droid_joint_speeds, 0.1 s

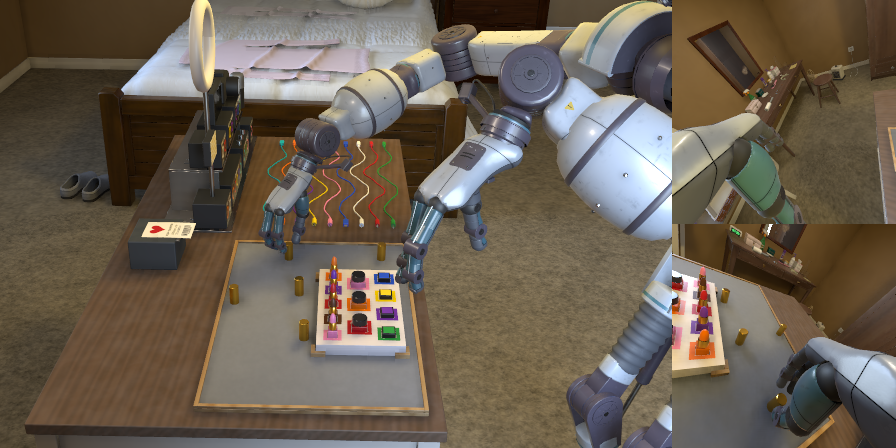R joints 76 73 -73 90 86 -35 -10, 711 -509 58, 0 0 -100, 92 39 0, 30, tips 22 33 153, 33 83 155, 9 84 154. L joints 97 48 -52 109 51 -105 63, 749 258 432, 0 0 -100, -94 -34 0, 119, tips 22 14 152, 30 -130 154, 6 -130 154. Torso joints 486. Camera 1245 1068 962, -34 -82 -46, -93 38 2

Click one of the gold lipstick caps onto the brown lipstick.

[-0.04, -0.02, -0.01, -0.02, -0.02, 0.05, 0.00, 0.83, 0.000, 0.000, 0.000, 0.000, 0.000, 0.000, 0.000, 0.000, 0.000, 0.00, 0.00, 0.00, 0.00, 0.00, 0.00, 0.00, 0.00, 0.000, 0.000, 0.000, 0.000, 0.000, 0.000, 0.000, 0.000, 0.000, 0.000]
